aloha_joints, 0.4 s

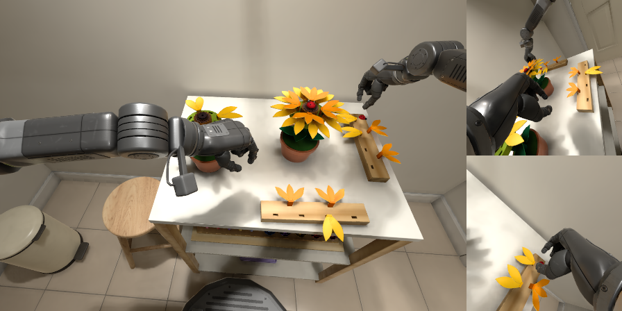R joints 100 39 -117 52 109 -39 0, 684 -356 913, -1 1 -100, 99 16 -1, 14, tips 15 27 125, 15 67 126, 7 44 74, -10 40 66, -22 40 59. L joints 79 48 -81 133 55 -46 36, 371 7 974, 13 -29 -95, -50 81 -32, 7, tips 15 -31 125, 15 -62 125, 6 -44 74, -10 -41 66, -22 -39 59. Torso joints 275. Base. Head 5 49. Camera 96 5 1358, 61 5 -79, 8 -100 -1
[1.374, 0.838, -1.405, 2.324, 0.958, -0.798, 0.629, 0.07, 0.015, -0.031, 0.125, 0.015, -0.062, 0.125, 0.006, -0.044, 0.074, -0.010, -0.041, 0.066, -0.022, -0.039, 0.059, 1.752, 0.689, -2.049, 0.916, 1.910, -0.681, -0.005, 0.14, 0.015, 0.027, 0.125, 0.015, 0.067, 0.126, 0.007, 0.044, 0.074, -0.010, 0.040, 0.066, -0.022, 0.040, 0.059, 0.275, 0.000, 0.000, 0.000, 0.082, 0.861]

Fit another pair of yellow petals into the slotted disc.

[1.287, 0.892, -1.521, 2.264, 0.972, -0.485, 0.348, 0.07, 0.015, -0.031, 0.125, 0.015, -0.062, 0.126, 0.006, -0.044, 0.073, -0.010, -0.041, 0.066, -0.021, -0.039, 0.059, 1.680, 0.643, -2.101, 0.839, 1.849, -0.598, 0.165, 0.15, 0.015, 0.026, 0.125, 0.015, 0.067, 0.126, 0.007, 0.044, 0.073, -0.010, 0.040, 0.065, -0.022, 0.040, 0.059, 0.275, 0.000, 0.000, 0.000, 0.082, 0.861]
